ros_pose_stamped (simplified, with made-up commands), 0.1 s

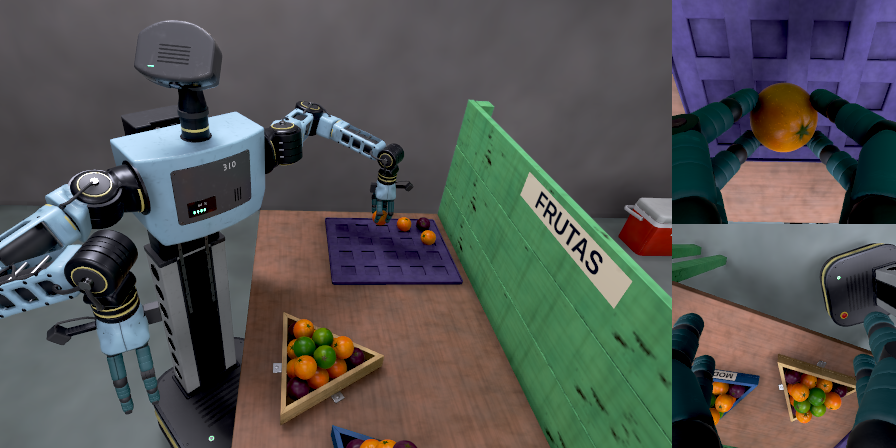R 402 -316 324, 0 0 -100, -96 29 0, 112, tips 19 -66 131, 19 66 131, -19 66 131, -19 -66 131. L 189 560 141, 0 1 -100, 79 -61 -1, 35, tips 19 26 131, 19 -26 131, -19 -26 131, -19 26 131. Base. Camera 891 -398 928, -56 59 -58, 68 73 8
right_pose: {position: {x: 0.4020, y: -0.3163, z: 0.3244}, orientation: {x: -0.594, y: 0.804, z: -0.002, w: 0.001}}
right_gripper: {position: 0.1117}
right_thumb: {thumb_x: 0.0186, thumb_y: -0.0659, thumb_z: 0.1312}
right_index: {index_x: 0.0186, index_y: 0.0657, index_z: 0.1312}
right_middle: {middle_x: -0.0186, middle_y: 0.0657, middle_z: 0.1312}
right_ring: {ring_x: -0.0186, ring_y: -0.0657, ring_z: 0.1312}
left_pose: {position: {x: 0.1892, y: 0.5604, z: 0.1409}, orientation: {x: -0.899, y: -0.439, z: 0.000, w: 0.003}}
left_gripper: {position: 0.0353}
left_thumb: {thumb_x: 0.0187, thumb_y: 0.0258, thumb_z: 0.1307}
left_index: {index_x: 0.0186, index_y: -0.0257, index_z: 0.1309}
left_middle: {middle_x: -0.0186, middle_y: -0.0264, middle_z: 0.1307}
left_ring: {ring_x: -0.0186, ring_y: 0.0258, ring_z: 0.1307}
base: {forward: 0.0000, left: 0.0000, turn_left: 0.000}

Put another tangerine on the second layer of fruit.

right_pose: {position: {x: 0.4018, y: -0.3160, z: 0.3243}, orientation: {x: -0.594, y: 0.804, z: -0.001, w: 0.001}}
left_pose: {position: {x: 0.2190, y: 0.5015, z: 0.1513}, orientation: {x: -0.900, y: -0.435, z: 0.002, w: -0.002}}
left_gripper: {position: 0.0206}
left_thumb: {thumb_x: 0.0186, thumb_y: 0.0200, thumb_z: 0.1293}
left_index: {index_x: 0.0186, index_y: -0.0154, index_z: 0.1285}
left_middle: {middle_x: -0.0186, middle_y: -0.0171, middle_z: 0.1285}
left_ring: {ring_x: -0.0186, ring_y: 0.0165, ring_z: 0.1284}
base: {forward: -0.0001, left: 0.0000, turn_left: 0.000}
